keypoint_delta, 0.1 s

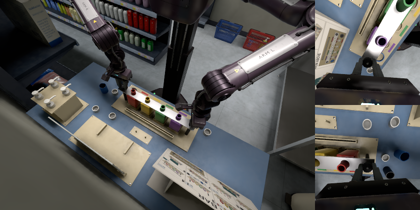R -160 594 494, 0 100 0, -92 0 39, 27. L 188 595 278, 0 100 0, 14 0 99, 27. Base. Camera 719, 4 84 54, 100 -4 0

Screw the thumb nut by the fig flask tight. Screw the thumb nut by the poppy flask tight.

R500500500510499495491499504 L500501500503500514498500486 B500500500
